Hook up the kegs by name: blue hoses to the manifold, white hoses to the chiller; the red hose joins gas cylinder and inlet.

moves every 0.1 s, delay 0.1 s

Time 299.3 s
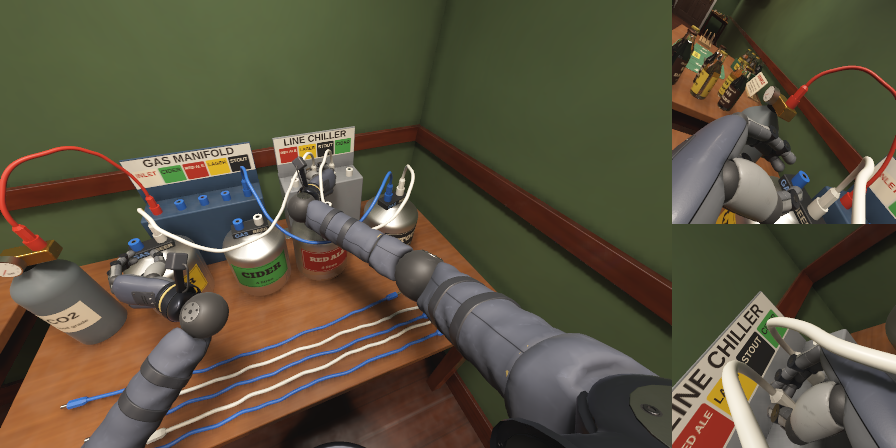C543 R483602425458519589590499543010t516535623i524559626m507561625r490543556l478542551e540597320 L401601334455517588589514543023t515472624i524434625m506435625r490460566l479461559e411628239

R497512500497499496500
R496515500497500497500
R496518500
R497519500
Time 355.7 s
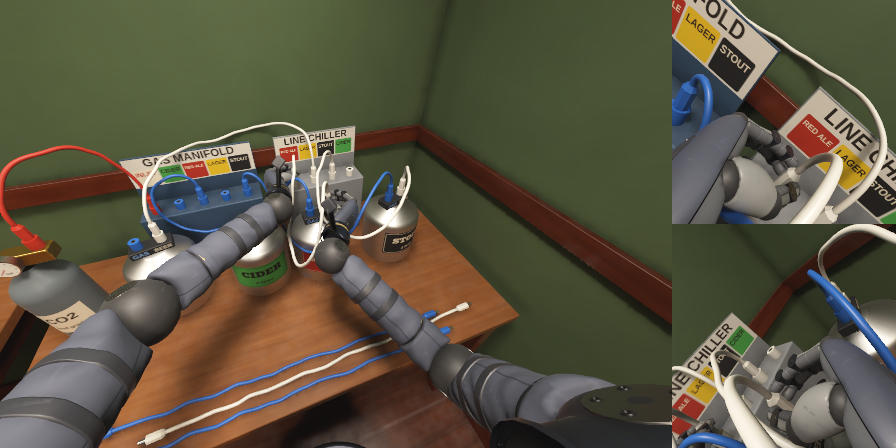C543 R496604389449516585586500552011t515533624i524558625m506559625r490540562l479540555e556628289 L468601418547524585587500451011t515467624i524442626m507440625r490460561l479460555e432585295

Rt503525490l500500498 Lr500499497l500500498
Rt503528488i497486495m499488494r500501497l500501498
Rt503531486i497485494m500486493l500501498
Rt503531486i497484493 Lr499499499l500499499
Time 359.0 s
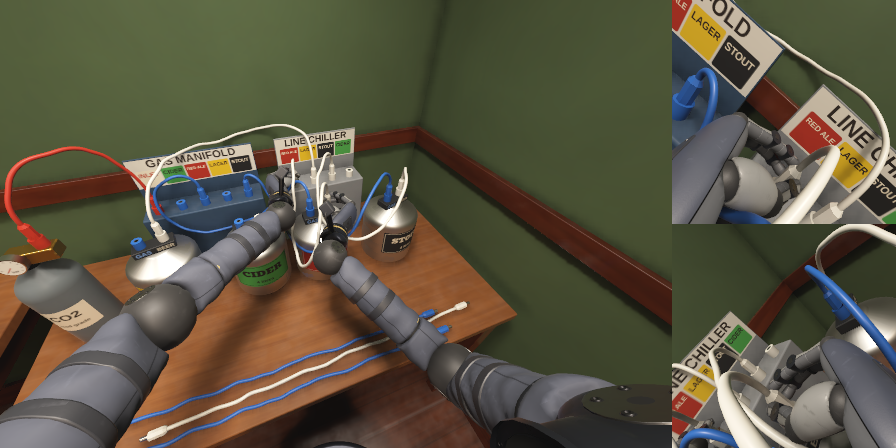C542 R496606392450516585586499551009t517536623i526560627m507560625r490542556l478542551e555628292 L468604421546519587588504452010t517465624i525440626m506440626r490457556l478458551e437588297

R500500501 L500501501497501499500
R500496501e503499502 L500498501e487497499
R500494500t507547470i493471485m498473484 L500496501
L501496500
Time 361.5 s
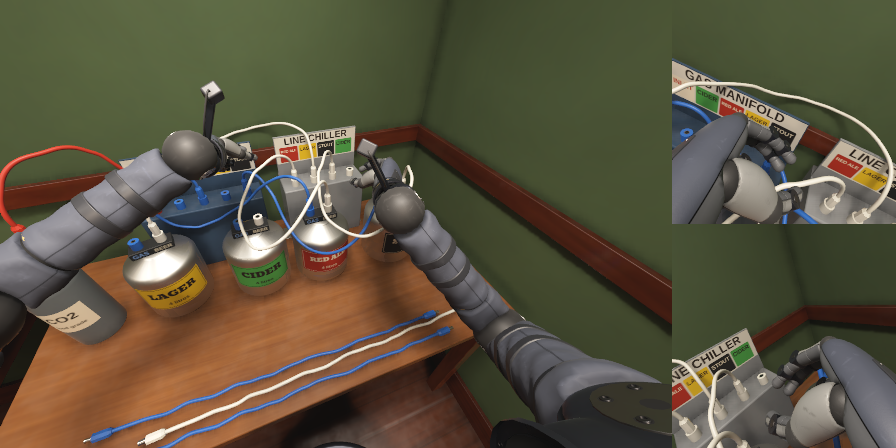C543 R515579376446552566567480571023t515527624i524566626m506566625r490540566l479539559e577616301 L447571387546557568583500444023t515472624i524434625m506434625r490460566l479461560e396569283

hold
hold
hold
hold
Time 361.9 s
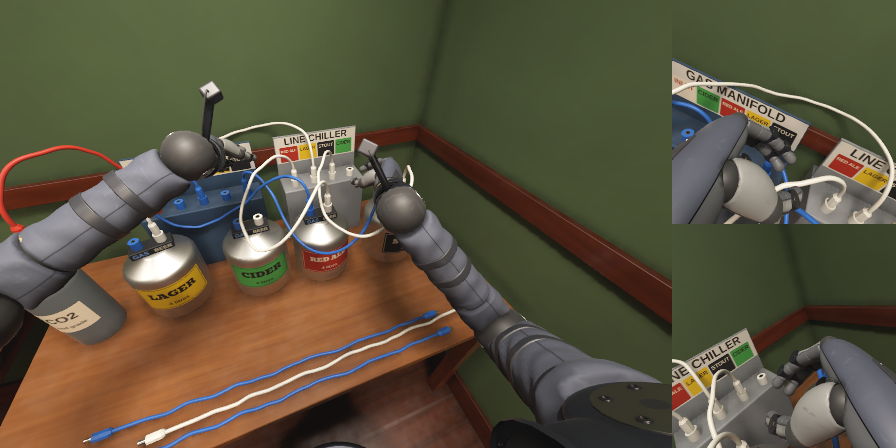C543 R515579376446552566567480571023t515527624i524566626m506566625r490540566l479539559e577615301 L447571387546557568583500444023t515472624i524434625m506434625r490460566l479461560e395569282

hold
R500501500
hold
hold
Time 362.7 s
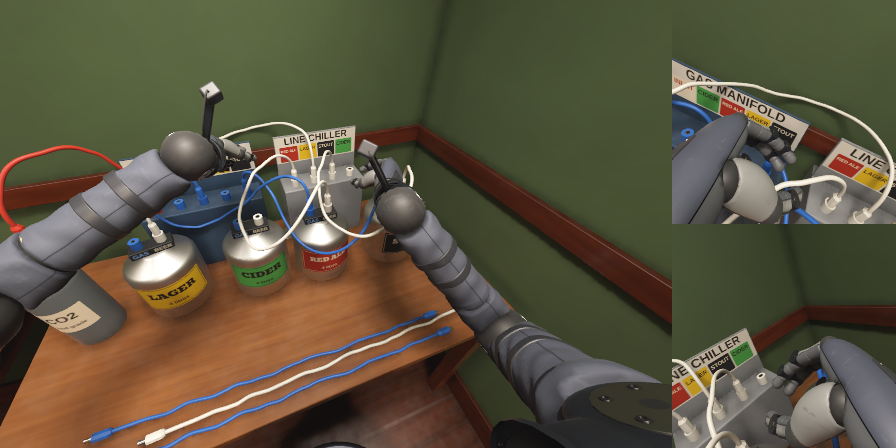C543 R515580376446552566568480571023t515527624i524566626m506566625r490540566l479539559e578616301 L447571387546557568583500444023t515472624i524434625m506434625r490460566l479461560e395569283

hold
hold
hold
hold
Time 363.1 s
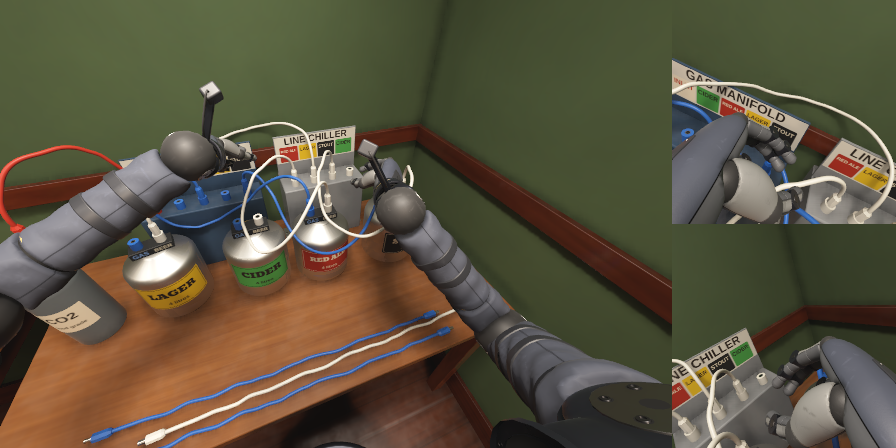C543 R515580376446552566568480571023t515527624i524566626m506566625r490540566l479539559e578616301 L447571387546557568583500444023t515472624i524434625m506434625r490460566l479461560e395569283

hold
hold
hold
hold
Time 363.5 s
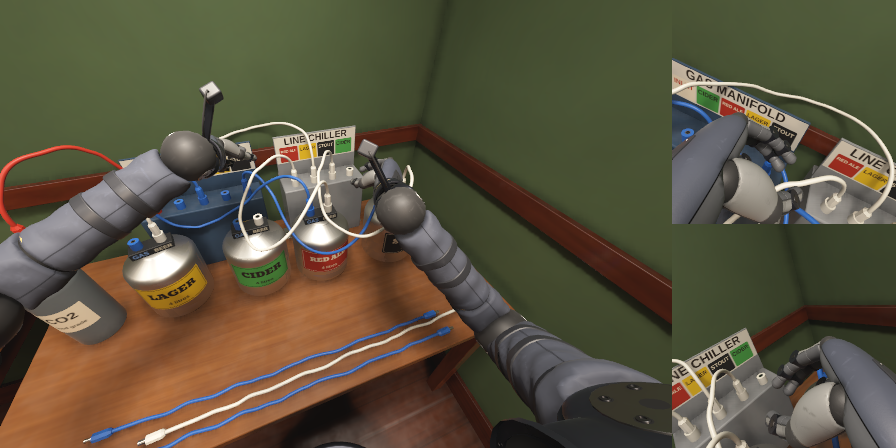C543 R515580376446552566568480571023t515527624i524566626m506566625r490540566l479539559e578616301 L447571387546557568583500444023t515472624i524434625m506434625r490460566l479461560e395569283

Le503506501
Le509519502
Le514529502
Le518531503
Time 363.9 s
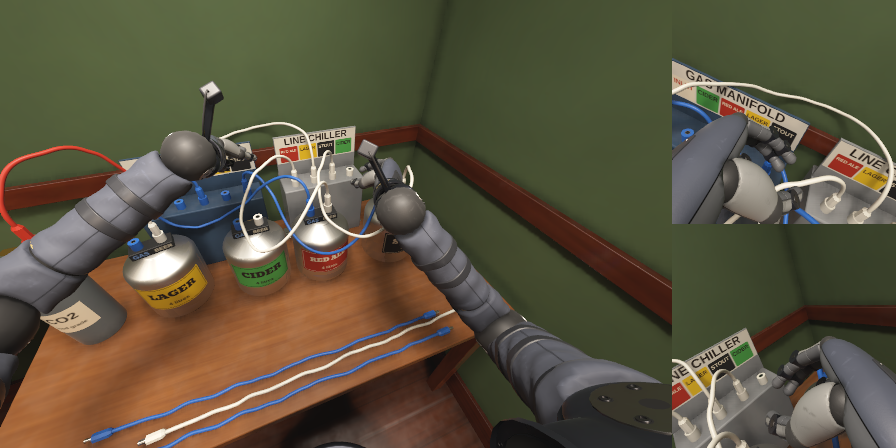C543 R515580376446552566568480571023t515527624i524566626m506566625r490540566l479539559e578616301 L448572387546557568583500444023t515472624i524434625m506434625r490460566l479461560e397573283

Le521530503
Le523529502
Le525527502
Le528527502
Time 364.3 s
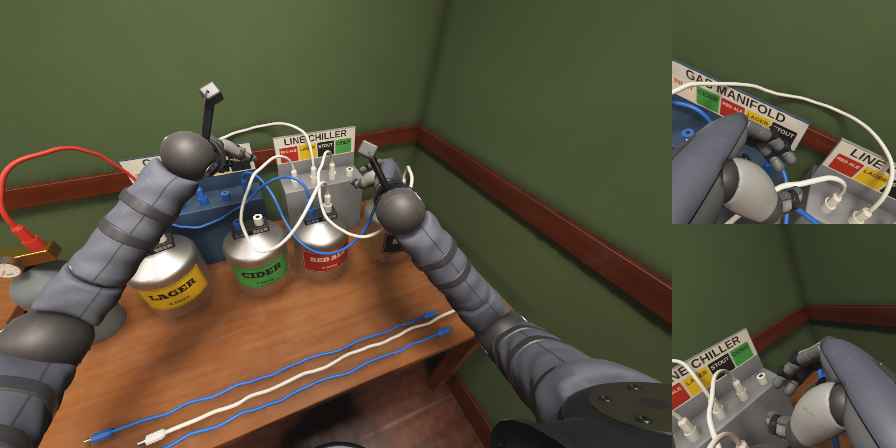C543 R515580376446552566568480571023t515527624i524566626m506566625r490540566l479539559e578616301 L447572387546557568583499444023t515472624i524434625m506434625r490460566l479461560e406586284

Le530524502
Le522516502
hold
R500499500
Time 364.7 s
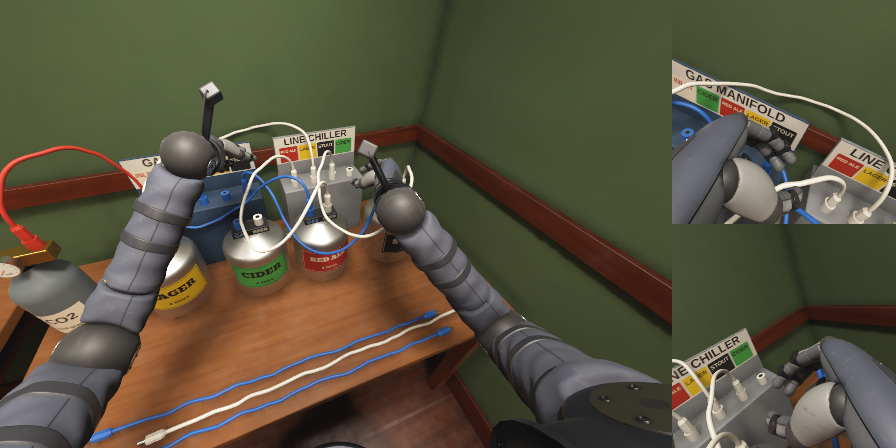C543 R515580376446552566568480571023t515527624i524566626m506566625r490540566l479539559e577615301 L447572387546557568583499444023t515472624i524434625m506434625r490460566l479461560e416596284

L499499500
hold
hold
R504498499e505497501 L498498496e494498498
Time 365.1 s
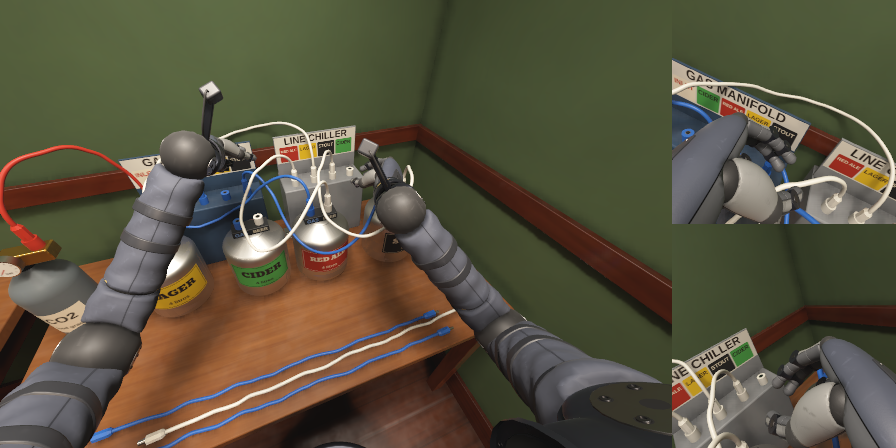C543 R515579377446552566568480571023t515527624i524566626m506566625r490540566l479539559e578615301 L447571387546557568583500444023t515472624i524434625m506434625r490460566l479461560e417596285

R508494497e508495501 L494496489e484495495
R514487495499498498500e513491503 L487495479498503504500e476494491
R519482494497495495500 L481494471495506507500e472494488
R522481494496493492500 L477496465493508509500e470495484
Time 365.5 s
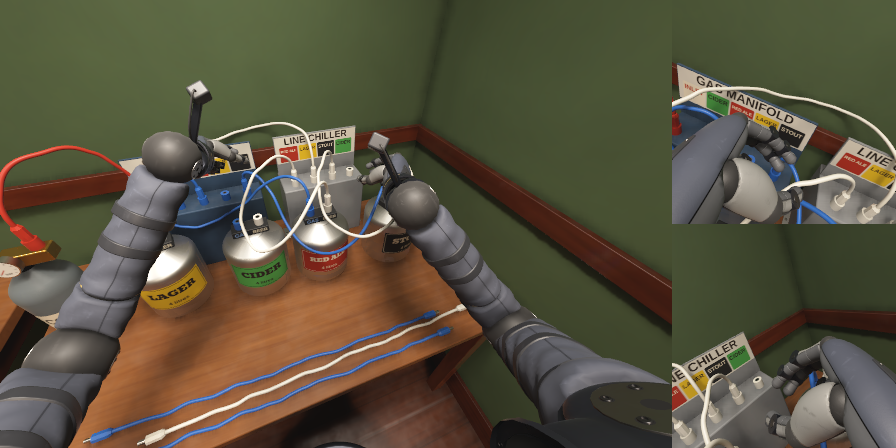C543 R520576375446554564566479573023t515527624i524566626m506566625r490540566l479539559e581613302 L443570380545561566582502442023t515472624i524434625m506434625r490460566l479461560e411595282

R523484493495491491500 L476500461493508510500e469497480
R523490491495490490500 L475505459493508510500e469500475
R523495489495490489500 L475508459493507510500e470501472
R523500488495490489500 L476512459494507509500e471502469
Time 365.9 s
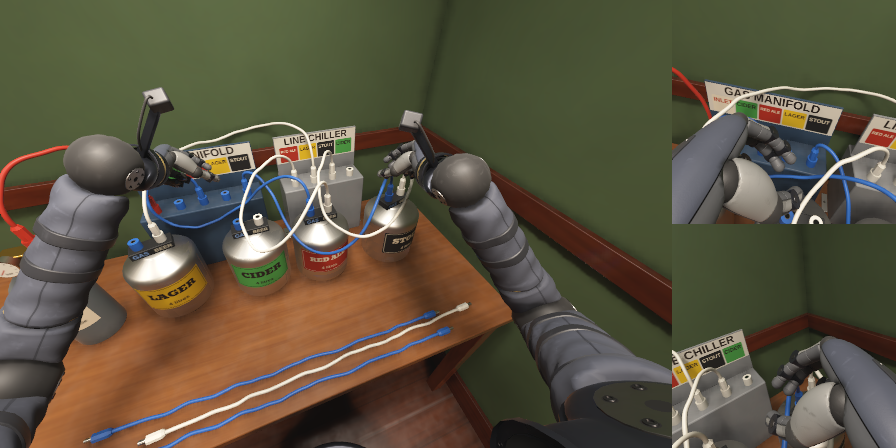C543 R530571371446566553552476582023t515527624i524566626m506566625r490540566l479539559e592605303 L432571363542573554574507433023t515472624i524434625m506434625r490460566l479461560e397594273

R523505486495490489500 L476515459494506508500e472503465
R523512485496491489500 L476518460494506508500
R523516484496491489500 L477519460494506508500
R522520483496491489500 L478521460494505508500
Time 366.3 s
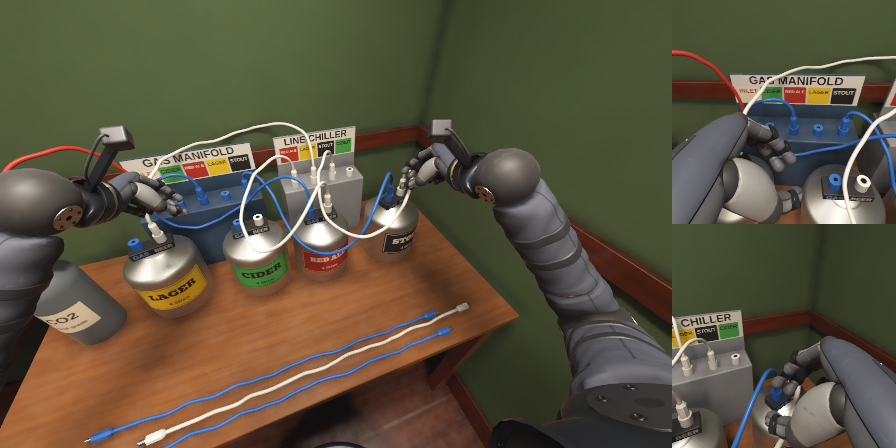C543 R539574366451576542537475589023t515527624i524566626m506566625r490540566l479539559e606600296 L423578347537581545567509427023t515472624i524434625m506434625r490460566l479461560e385595258

R521523483496492489500 L479522461494505508500
R519527484496492489500 L479524462495505507500
R518529484497492489500 L479525463495505507500e486500450
R517531483497493489500 L480526463495504507500
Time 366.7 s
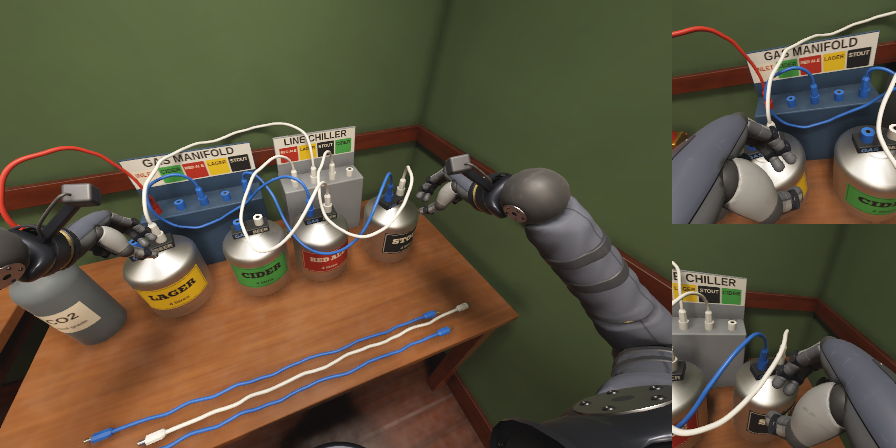C543 R549584358460586531521476595023t515527624i524566626m506566625r490540566l479539559e617598283 L413588329531588536560511421023t515472624i524434625m506434625r490460566l479461560e376595237

R516533483497494489500 L481527463495504507500
R514532484497494490500 L482527465495504507500
R512531485498494491500 L483526467495503507500
R511531487498495491500 L485527468495503507500e501487455
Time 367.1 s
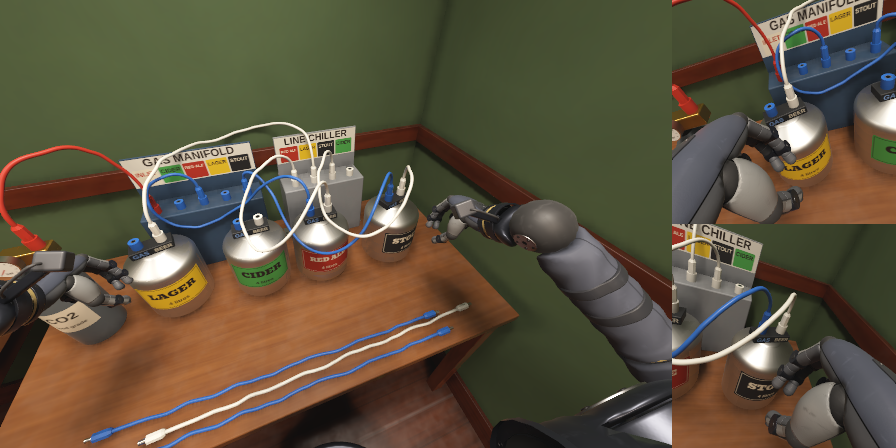C543 R557600350472593523505478597023t515527624i524566626m506566625r490540566l479539559e621600269 L404601311522594526553511416023t515472624i524434625m506434625r490460566l479461560e371590214

R510533487498495491500 L486528469495504507500e514512460
R510534486498494491500 L485530468495504507500e522523460
R510535486498494490500 L483533466495503507500e524519458
R509537486498494490500 L483534465494503507500e525513458
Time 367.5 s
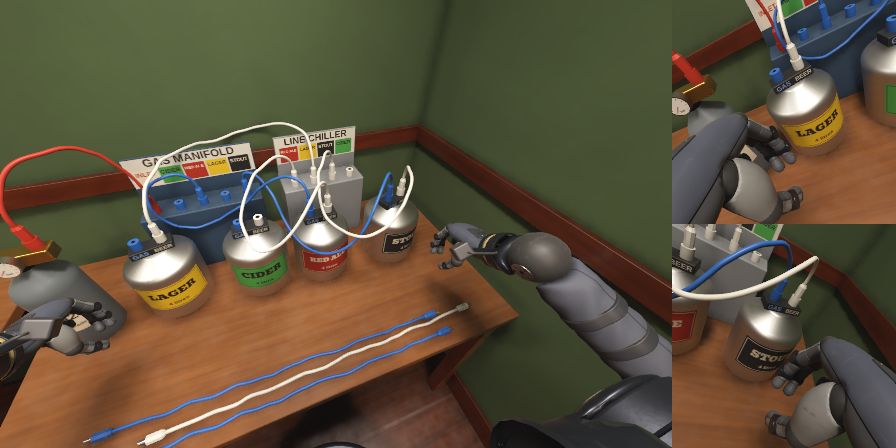C543 R561613344482597519496480598023t515527624i524566626m506566625r490540566l479539559e622603256 L398612299514597520548511413023t515472624i524434625m506434625r490460566l479461560e376592195

R507538486499495490500 L485535465494503508500e527509460
R506539487499494489500 L486535467495503509500
R505539489498494489500 L487537468495503509500
R505539490499494489500 L487538470494504509500
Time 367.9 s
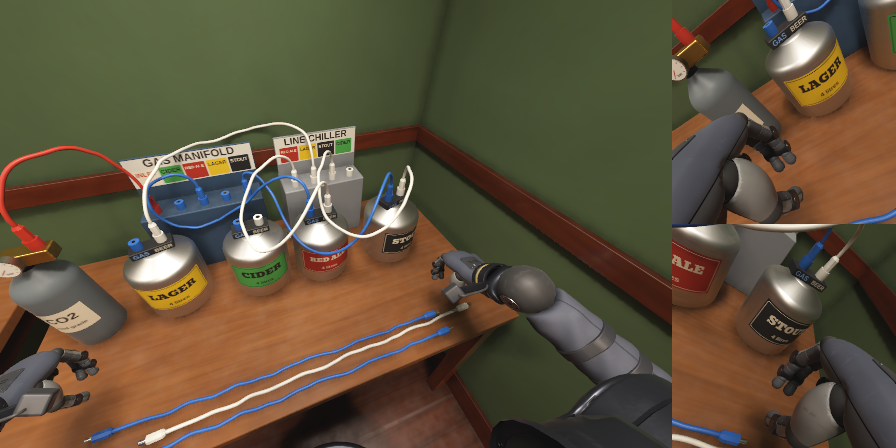C543 R566632338498599516482484597023t515527624i524566626m506566625r490540566l479539559e622603246 L390629282502599511542509410023t515472624i524434625m506434625r490460566l479461560e388596177

R503539491499494488500 L489540472493504509500
R501536492499494488500 L491539476494503509500
R500531495499495490500 L494536483495503509500
R500524497500496492500 L497530489496503507500
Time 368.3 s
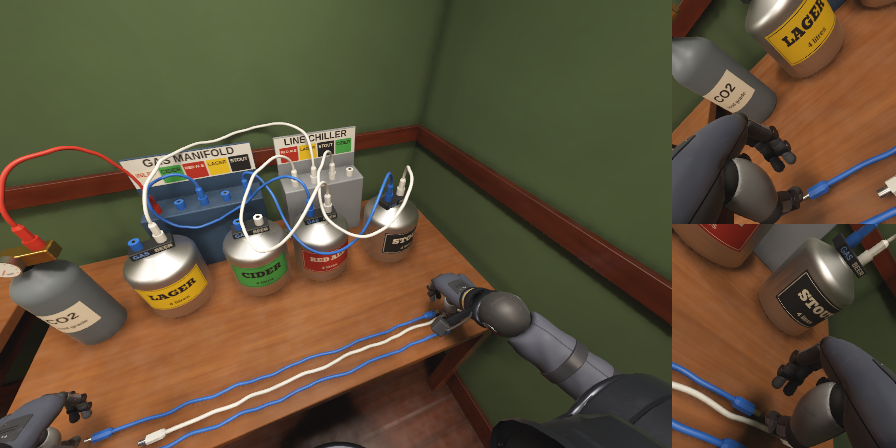C543 R567646334512598515472489596023t515527624i524566626m506566625r490540566l479539559e620605242 L385644271490599503537507407023t515472624i524434625m506434625r490460566l479461560e398596166

R500516499500497495500 L499521495497501504500
R499508500500498497500 L500512498499500501500
R500503500
R500501500 L500501500
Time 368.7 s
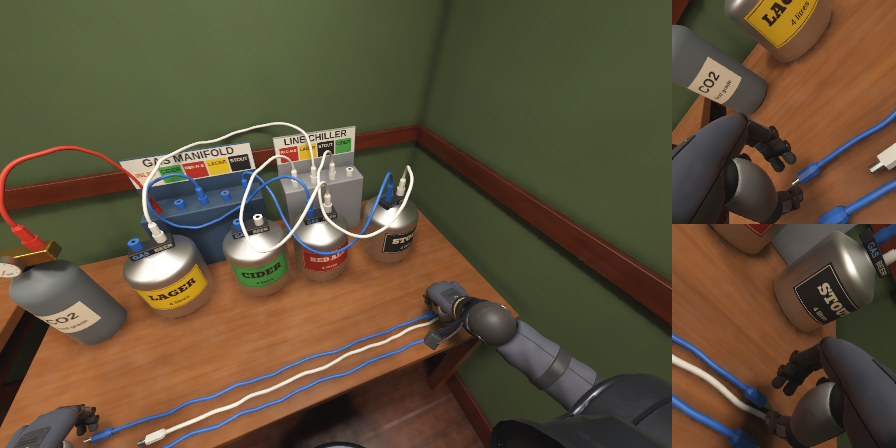C543 R567654333520597515467492594023t515527624i524566626m506566625r490540566l479539559e618607242 L384654267483599499534505406023t515472624i524434625m506434625r490460566l479461560e401599165

Le497498500
hold
hold
hold
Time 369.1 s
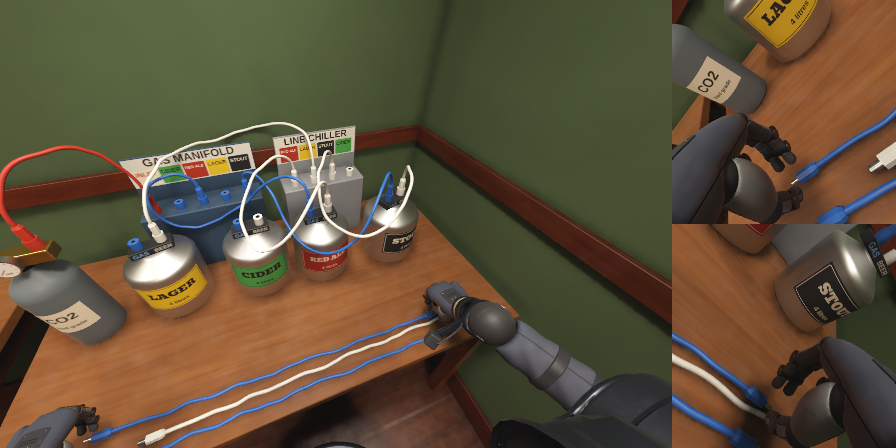C543 R567654333520597515467492594023t515527624i524566626m506566625r490540566l479539559e618607242 L384654267484599499534505406023t515472624i524434625m506434625r490460566l479461560e400598165

hold
L500499500
L499499500
hold
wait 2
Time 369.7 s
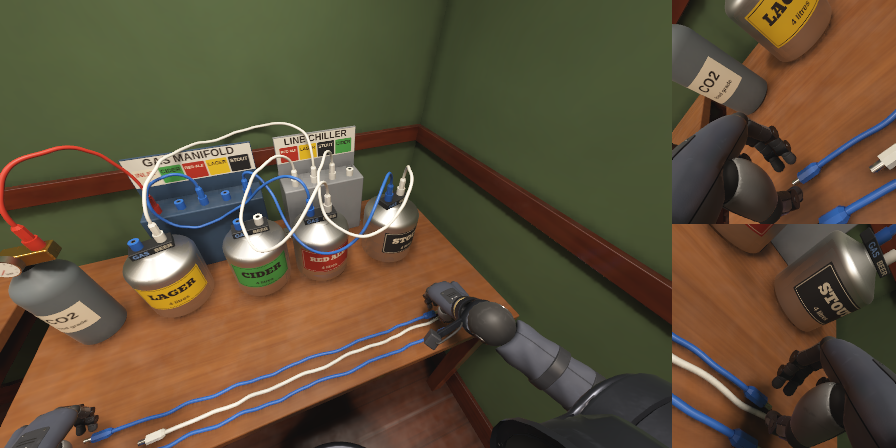C543 R567654333520597515467492594023t515527624i524566626m506566625r490540566l479539559e618607242 L384654267484599499534505406023t515472624i524434625m506434625r490460566l479461560e400598165

R501500500
R501500499500501500500 L501499501 B500500502
R502500499 L501499502 B500500504
R502499499 L501500503500501500500 B500500507
R503500498500501500500 L501501503 B500500510
R505500498 L502500504500501500500 B500500512
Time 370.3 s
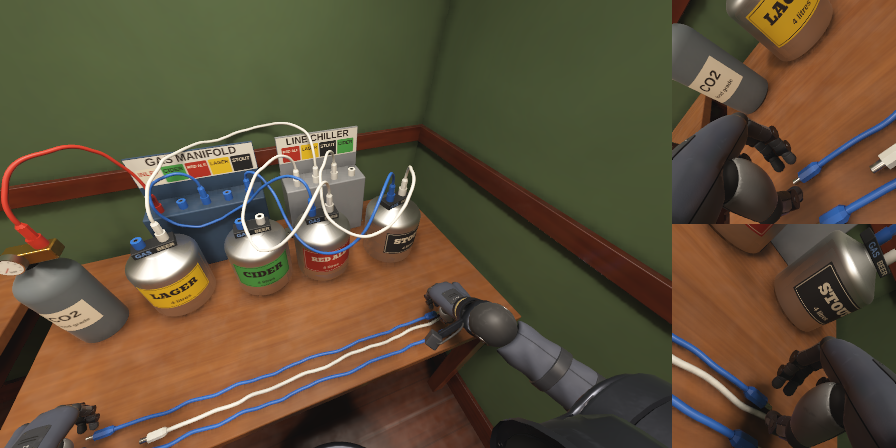C543 R568654333520597515468492594023t515527624i524566626m506566625r490540566l479539559e618607242 L384653268484599499534505406023t515472624i524434625m506434625r490460566l479461560e400598165

R507500496500502500500 L504500506500502500500 B500500513
R508500495500502500500 L505500509500502500500 B500500515
R510500494500502500500 L505500511500502500500 B500500517
R511500493500503500500 L505500512500503500500 B500500519
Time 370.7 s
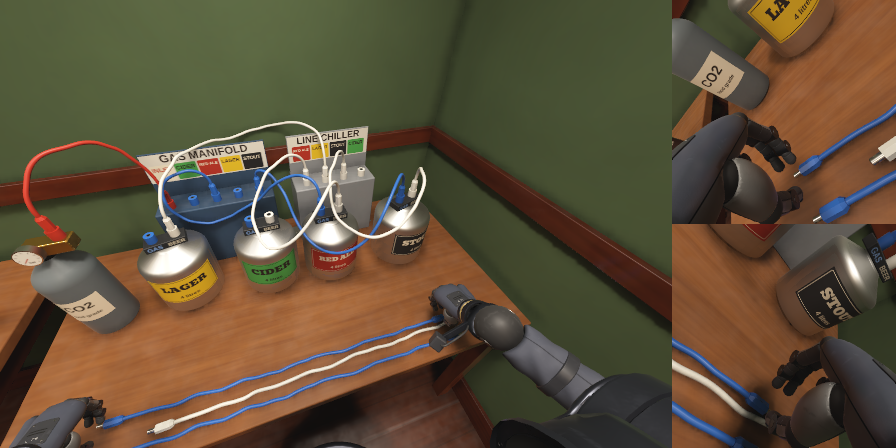C543 R570654332521597515470492595023t515527624i524566626m506566625r490540566l479539559e619605239 L385653270483599500531505405023t515472624i524434625m506434625r490460566l479461560e399599167

R512500493500504500500 L506500513500504500500 B500500520
R513500492500504500500 L507500514500504500500 B500500521
R515500490500504500500 L508500515500504500500 B500500522
R516500490500504500500 L509500516500504500500 B500500523
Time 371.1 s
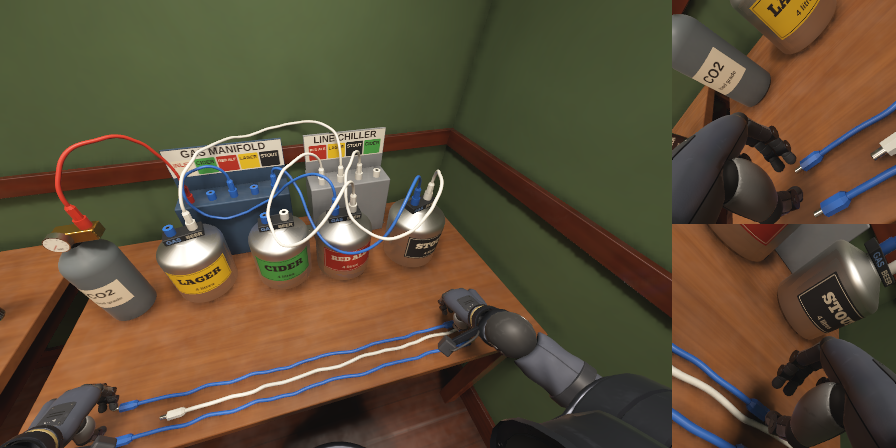C543 R576654328521597513475492597023t515527624i524566626m506566625r490540566l479539559e620603233 L388654277483599500526505404023t515472624i524434625m506434625r490460566l479461560e395602173

R516500489500504500500 L509499517500504500500 B500500524
R516500488500504500500 L509499517500504500500 B500500524
R516500488500504499500 L511500517501504500500 B500500523
R516500487499505499500 L512500517501505500500 B500500522
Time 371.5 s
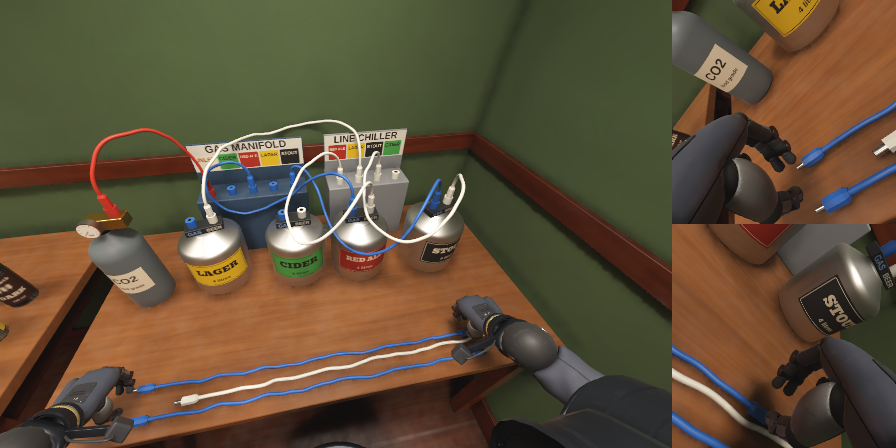C543 R582654324522597512480492598023t515527624i524566626m506566625r490540566l479539559e619600226 L392653283483599501521505402023t515472624i524434625m506434625r490460566l479461560e393605179

R516500487500505500500e499490483 L511500517500505499500 B500500522
R516500487500504500500 L511500517500504499500 B500500522
R515500487500504500500 L511500516500504500500 B500500521
R514500488500504500500 L511500515500504500500 B500500519
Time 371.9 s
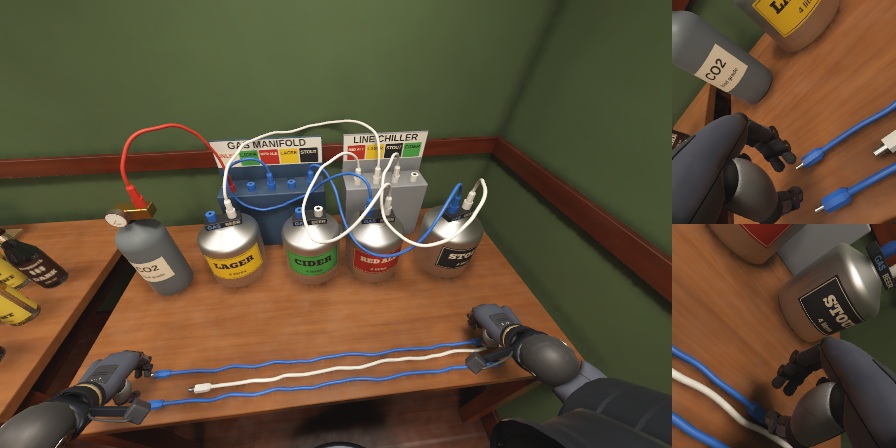C543 R590654318523597511487492599023t515527624i524566626m506566625r490540566l479539559e619596219 L396654291484599503514505401023t515472624i524434625m506434625r490460566l479461560e391608187

R513500488500504500500 L511500514500504500500 B500500517
R513500488500504500500 L511500514500504500500 B500500515
R511500489500504500500 L510500512500504500500 B500500514
R510500490500503500500 L509500510500503500500 B500500512
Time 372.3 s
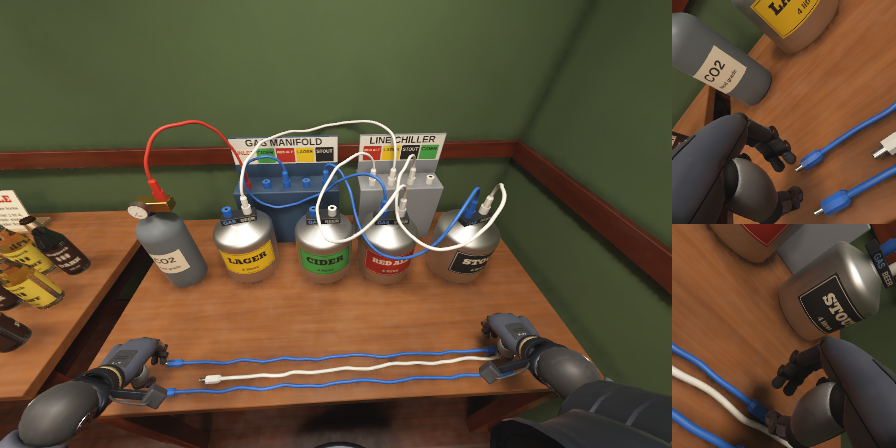C543 R596654312523597509494492599023t515527624i524566626m506566625r490540566l479539559e617593211 L402654298484599504507505400023t515472624i524434625m506434625r490460566l479461560e391612195

R509500492500503500500 L508500509500503500500 B500500510
R508501492 L507499508 B500500507
R506500494500502500500 L506499507500502499500 B500500505
R505500495 L505500505
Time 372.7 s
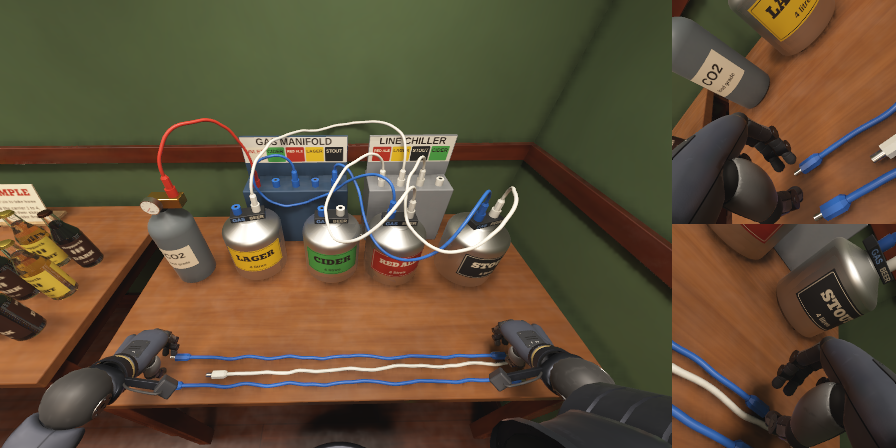C543 R600654308523597508498492600023t515527624i524566626m506566625r490540566l479539559e615590206 L406653302484599504503505400023t515472624i524434625m506434625r490460566l479461560e392614199

R503500496500501499500 L503500504500501500500
R503500496 L502500503
R502500498500501500500 L502500502500501500500
L501500501
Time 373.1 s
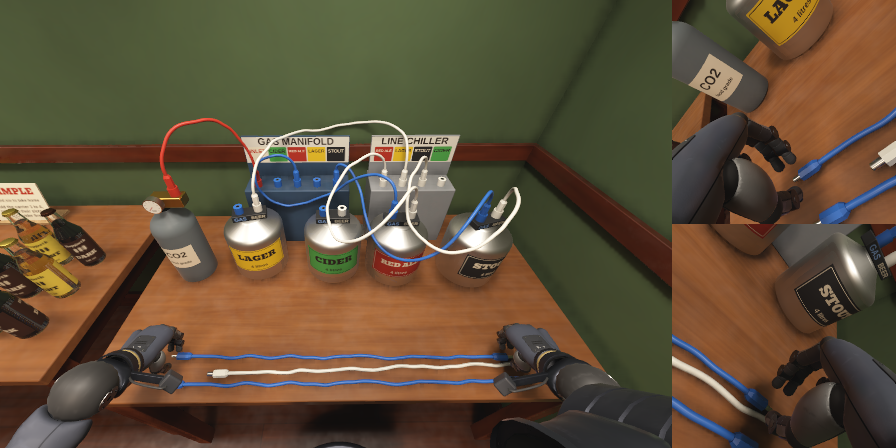C543 R602654306524597508500492600023t515527624i524566626m506566625r490540566l479539559e614589204 L407653304484599504502505400023t515472624i524434625m506434625r490460566l479461560e392615201

hold
hold
R500504504 L500505504
R500509508e495515505 L500510509500501500500
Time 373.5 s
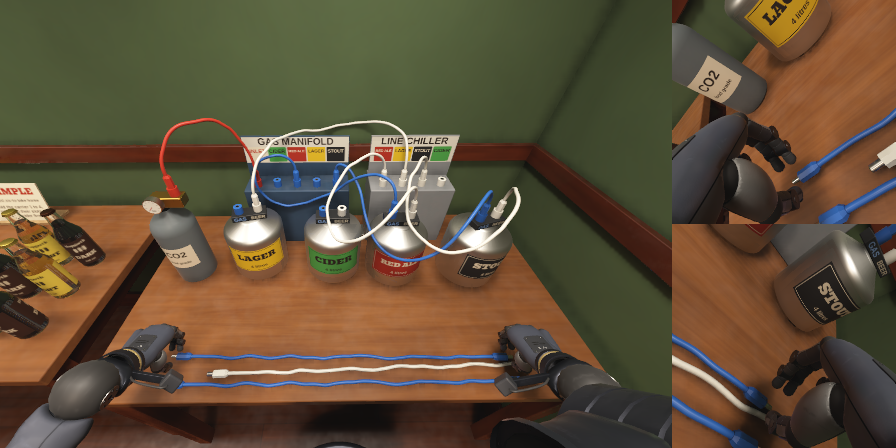C543 R602655306524597508501492600023t515527624i524566626m506566625r490540566l479539559e614590204 L407654305484599505501505400023t515472624i524434625m506434625r490460566l479461560e392615202

R500516511e489524506 L500517512500502500500
R500521511e490523508 L500522512501503500500
R499520507 L500521508
R499515503 L500516503
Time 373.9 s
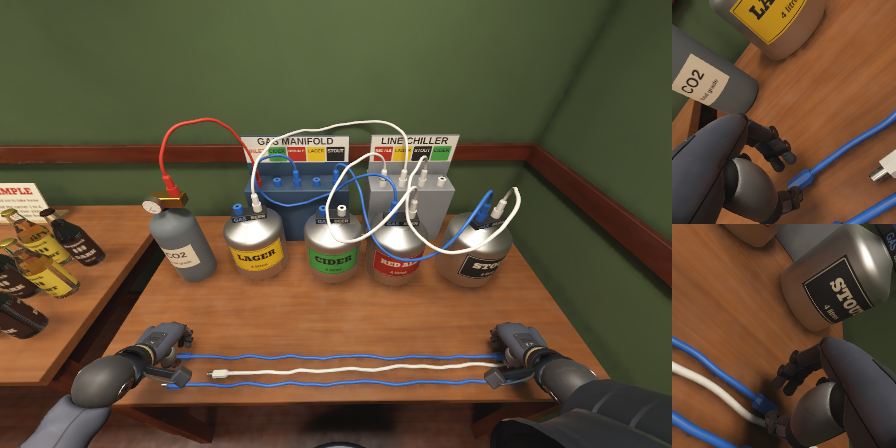C543 R602662311524597507501492600023t515527624i524566626m506566625r490540566l479539559e611598206 L407662310484599505498505400023t515472624i524434625m506434625r490460566l479461560e394618205

R500509503 L501512500
R501505505 L500510500
R500504507 L500507500
R500505506t500501500 L500504500
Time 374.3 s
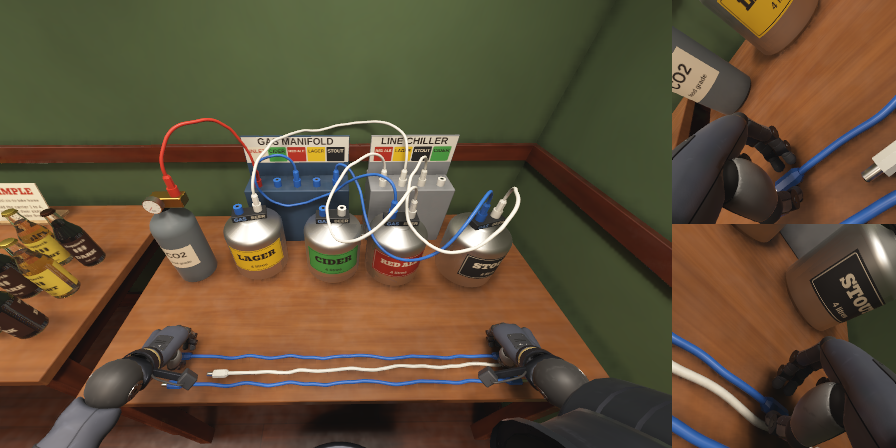C543 R602666313524597508500492600024t515527624i524566626m506566625r490540566l479539559e610601209 L407667310484599506497505400023t515472624i524434625m506434625r490460566l479461560e396619205

R500504504
R500503501
R500502500
hold
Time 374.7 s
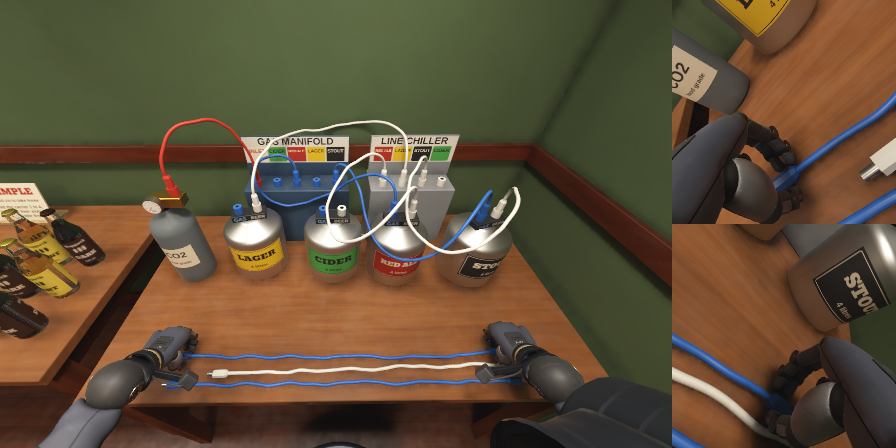C543 R602667314524597508500492600023t515528624i524566626m506566625r490540566l479539559e609603210 L407667310485599506497505400023t515472624i524434625m506434625r490460566l479461560e396620205

hold
Rt500504500i500494500m500495500 Lt500495500i500505500m500505500
hold
Rt501504500i500494500m500495500 Lt500495500i500505500m500505500
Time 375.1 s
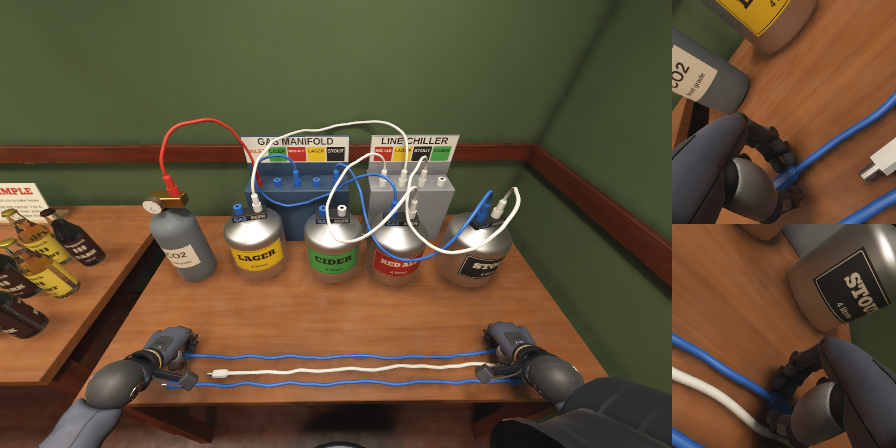C543 R602667314524597508500492600021t514529624i524564626m506565625r490540566l479539559e609603210 L407667310485599506498505400021t515471624i524435625m506436625r490460566l479461560e396620205

Rt501499500i500494500m500495500 Lt499500500i500505500m500502500
Rt501504499i500497499m500498499 L500501500t500495498i499503499m500502499l500500499
Rt501513496i499494497m500496497r500500498l500500498 Lt501487496i498505498m500505498r500500497l500500497
Rt502521493i498492496m499494496r500500497 Lt502482494i498506497m500507497l501500497
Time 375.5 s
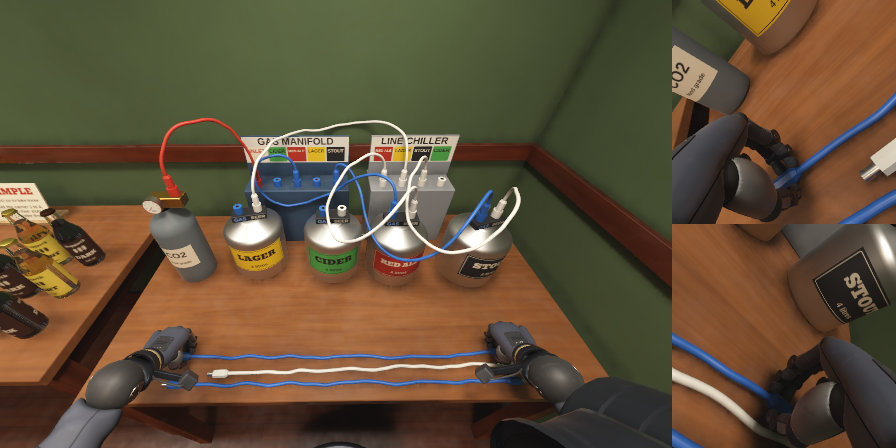C543 R602667314524597508500492600015t515530624i524559626m506560625r490540566l479539559e609603210 L407667310485599506498505400015t515469624i524440626m506439625r490460566l479461559e396620205

Rm499493497l501500497 Lt502486496i499506498m500506497r500500497
Rt502515496i498493498m500494498r500500497 Li499507498r500500497l501499497
Rt502512497i499493498m500495498r500500497l501501498
Rr500500497l500500498 Lr500500497l500500498
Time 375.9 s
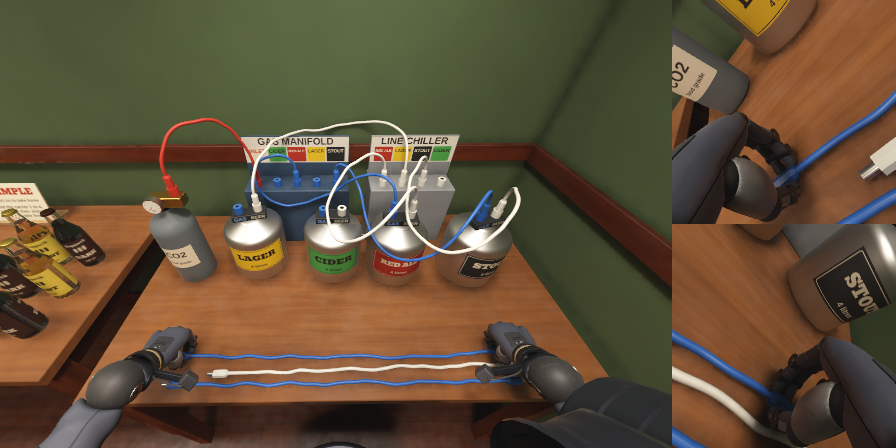C543 R602668314524597508500492600013t515532624i523559625m506560625r490540562l479540556e609603210 L407668310485599506498505400013t515467624i524439625m507439625r490460561l479460556e396620205

Rr500500497l500500498 Lr500500497l500500498
Rl500500498
Rt501513496r500501497l500501498 Lr500499498l500499498
hold
hold
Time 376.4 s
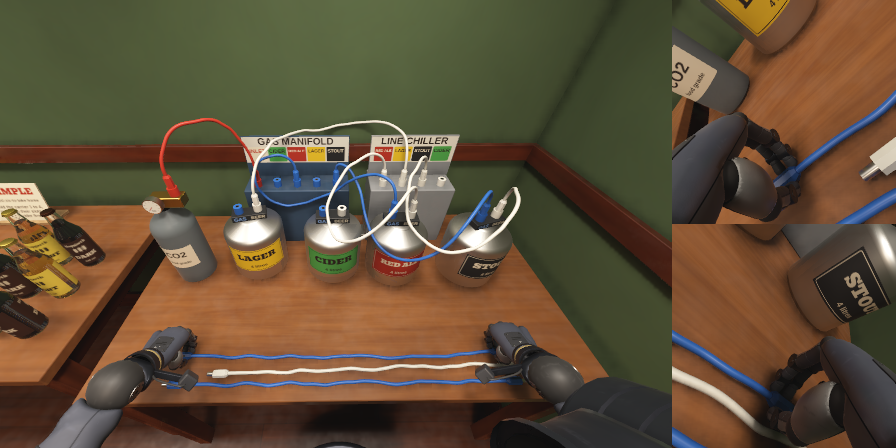C543 R602667314524597508500492600013t515532624i524559625m506560625r490540558l478541552e609603210 L407668310485599506498505400013t515467624i523439625m507440625r491459558l479460553e396620205

Rr500501499l500501499 Lr499499499l500499499
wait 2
R497495502m500494498r500501499 L501496500500499499500t501486496m499507498r500499499
R493487504t502514495i498492497 L502491500501498497500i499508497m499507497l500500499
R487475508r500501499 L501483499503496494500r500499499
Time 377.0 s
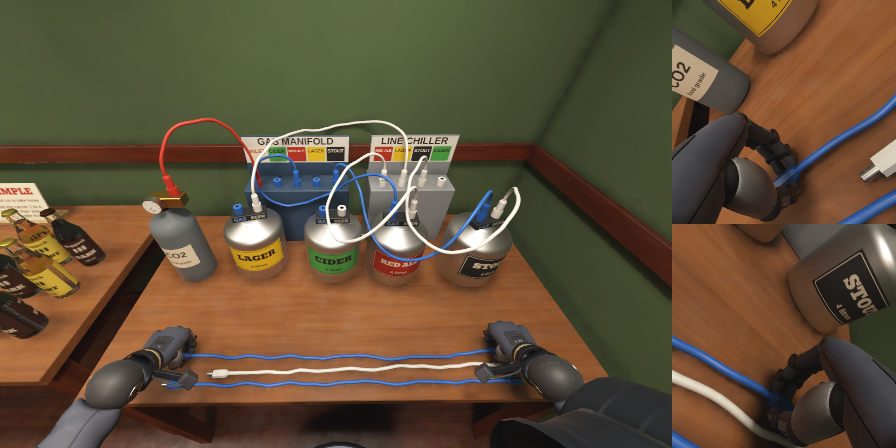C543 R601666314524597507501492600013t514532624i524559625m506560625r490542557l478542551e609603211 L408666310486599506499506400013t515467624i523439625m506439625r490458556l478458551e396620205

R481465511r499501499 L500476498504494491500t502485495
R478459511 L499471499505493489500
R477459510500500501500 L498468499505492489500
R479463509499499507500 L497467499505492489500
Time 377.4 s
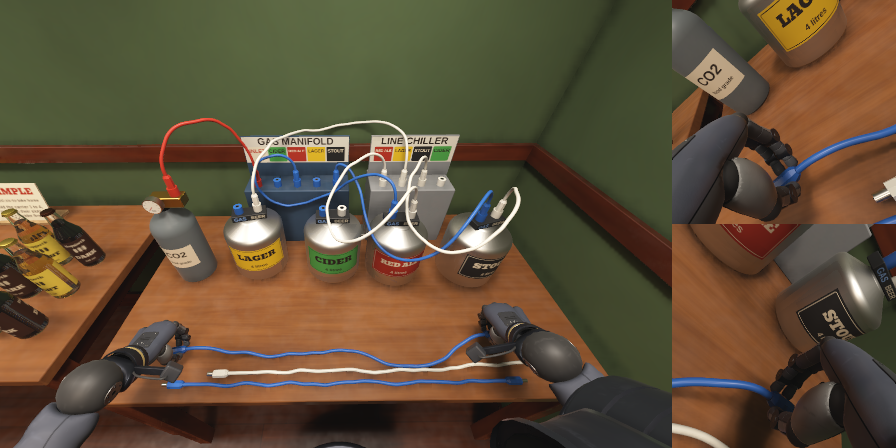C543 R593651319524597508500492600013t514532624i523559625m506560625r490543556l478542551e612604215 L408655310499599512509512401013t515467624i524440625m506440625r490457556l478458551e395618202

R483468507498497513500e517489516 L496466499505493489500
R485471506498497516500e516486512 L496465500505493489500
R485472506499497518500 L496466501506492490500
R484472506499497518500 L496467501506492490500
